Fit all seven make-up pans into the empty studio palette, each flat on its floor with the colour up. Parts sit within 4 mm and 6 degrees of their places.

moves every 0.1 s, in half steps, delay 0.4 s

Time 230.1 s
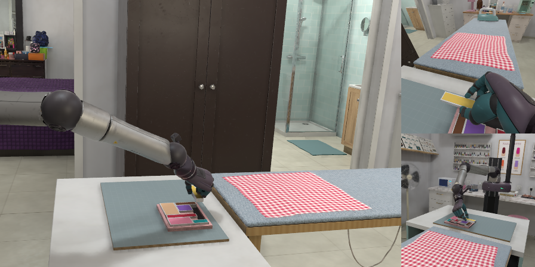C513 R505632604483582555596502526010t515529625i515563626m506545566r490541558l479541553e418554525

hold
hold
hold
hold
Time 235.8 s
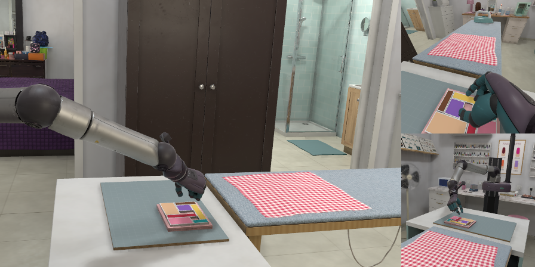C513 R495625587484582555596500527018t515524624i515570626m506544574r490540566l479539560e410549509

R386446478
R399460480
R419474485
R448486491
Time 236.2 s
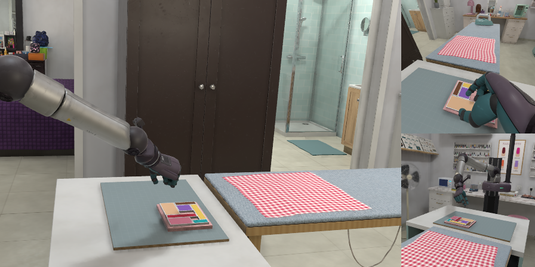C513 R476615583484582555596500527018t515524624i515570626m506544574r490540566l479539560e398532499

hold
hold
hold
hold
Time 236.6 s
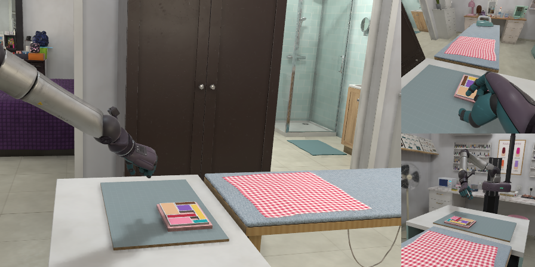C513 R459608579484582555596500527018t515524624i515570626m506544574r490540566l479539560e384521493

hold
hold
hold
hold
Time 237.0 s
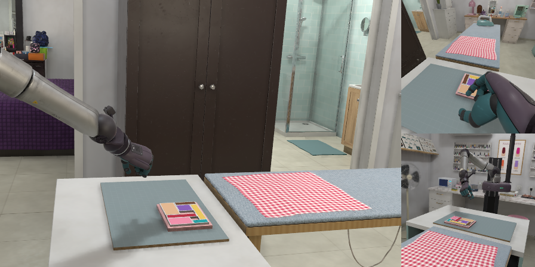C513 R458608579484582555596501527018t515524624i515570626m506544574r490540566l479539560e383520492

hold
hold
hold
hold
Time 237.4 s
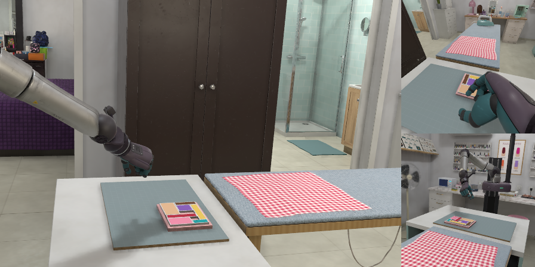C513 R458608579484582555596501527018t515524624i515570626m506544574r490540566l479539560e383520492

hold
hold
hold
hold
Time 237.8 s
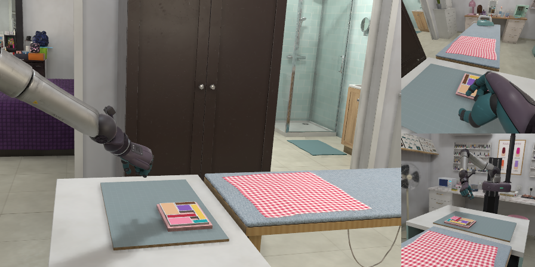C513 R458608579484582555596501527018t515524624i515570626m506544574r490540566l479539560e383520492

done
